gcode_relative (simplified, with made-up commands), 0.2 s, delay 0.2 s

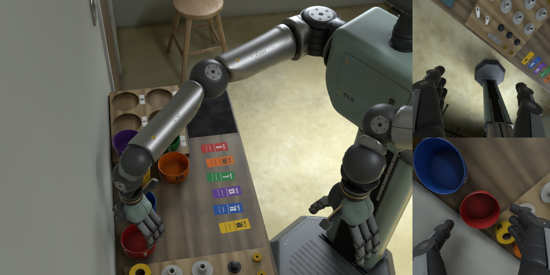R 703 -257 916, 0 1 -100, -30 95 1, 104, tips 0 -62 145, 23 60 147, 0 60 146, -23 59 147. L 448 187 1183, 0 0 -100, 0 -100 0, 126, tips 0 76 145, 23 -74 147, 0 -74 147, -23 -74 147. Base. Camera 1073 473 2172, -43 -51 -74, -76 65 0

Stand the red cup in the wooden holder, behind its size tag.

T1 G91 G1 X0.7 Y-0.9 Z-19.9 A0.0 B0.0 C-0.3 S109.5
